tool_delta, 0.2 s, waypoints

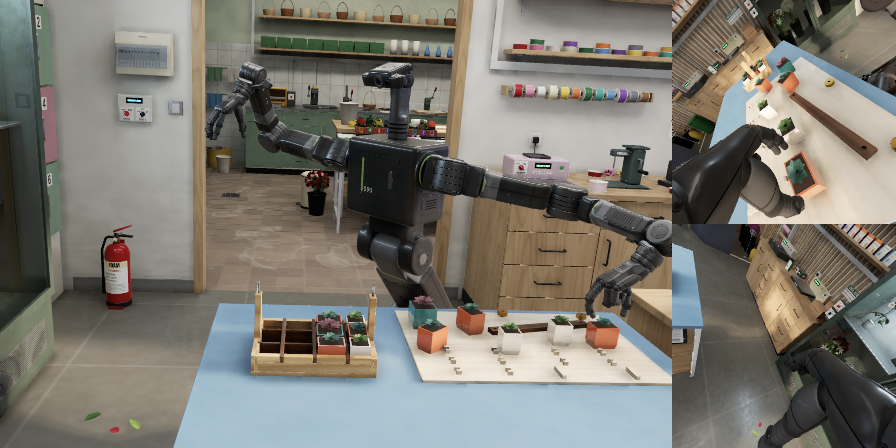R -337 246 1998, 0 100 0, -71 0 -71, 96, tips 15 -12 123, 21 106 124, 4 106 125, -13 107 122, -28 104 102. L 697 556 1392, 0 100 0, 99 0 11, 69, tips 15 -5 125, 24 -88 126, 6 -88 126, -10 -40 66, -22 -39 60. Base. Camera 657, 1 26 97, 100 -5 0

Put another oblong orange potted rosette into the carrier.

R500500500500500500500 L499499508500500500501t500501500i500500500m500500500r500500500l500500500 B500500500
